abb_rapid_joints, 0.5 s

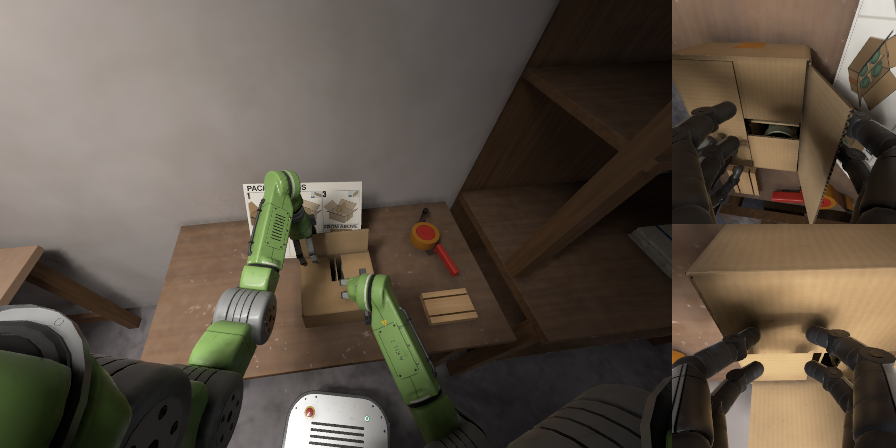R joints -28 -27 37 92 146 89 80, 457 -33 139, 46 10 -88, -21 98 0, 40, tips 18 -28 146, 18 28 147, -18 28 146, -18 -28 147. L joints -2 8 42 55 138 142 -38, 542 127 201, -8 -21 -97, 97 19 -12, 87, tips 18 52 146, 18 -51 146, -18 -51 147, -18 52 146. Torso joints 835. Base. Head 5 52. Camera 108 6 895, 61 5 -79, 9 -100 0
T_ROB_R: MoveAbsJ [-28.3,-26.9,37.0,91.9,146.0,89.3,80.0], vmax, fine, tool0;
T_ROB_R: g_MoveTo 39.9;
T_ROB_R: Set_thumb [18.5,-28.3,146.3];
T_ROB_R: Set_index [18.4,27.6,146.6];
T_ROB_R: Set_middle [-18.4,27.6,146.3];
T_ROB_R: Set_ring [-18.4,-28.4,146.9];
T_ROB_L: MoveAbsJ [-2.1,8.5,42.3,55.4,137.8,141.8,-37.7], vmax, fine, tool0;
T_ROB_L: g_MoveTo 86.8;
T_ROB_L: Set_thumb [18.2,52.1,146.4];
T_ROB_L: Set_index [18.4,-50.7,146.4];
T_ROB_L: Set_middle [-18.4,-51.5,146.6];
T_ROB_L: Set_ring [-18.4,52.4,146.5];
Set_torso [835.4];
Set_base [0.0,0.0,0.0];
Set_head [5.0,52.0];

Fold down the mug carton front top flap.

T_ROB_R: MoveAbsJ [-28.5,-26.7,36.8,91.6,145.8,89.2,80.3], vmax, fine, tool0;
T_ROB_R: g_MoveTo 44.6;
T_ROB_R: Set_thumb [18.5,-27.9,146.6];
T_ROB_R: Set_index [18.4,32.6,147.6];
T_ROB_R: Set_middle [-18.4,27.7,146.2];
T_ROB_R: Set_ring [-18.4,-28.3,147.0];
T_ROB_L: MoveAbsJ [-2.1,-10.4,43.9,75.5,145.4,136.7,-32.6], vmax, fine, tool0;
T_ROB_L: g_MoveTo 84.2;
T_ROB_L: Set_thumb [19.2,49.0,147.3];
T_ROB_L: Set_index [18.4,-51.5,146.8];
T_ROB_L: Set_middle [-18.4,-51.2,146.6];
T_ROB_L: Set_ring [-18.4,49.8,146.4];
Set_base [0.1,0.0,0.0];
Set_head [4.9,52.0];
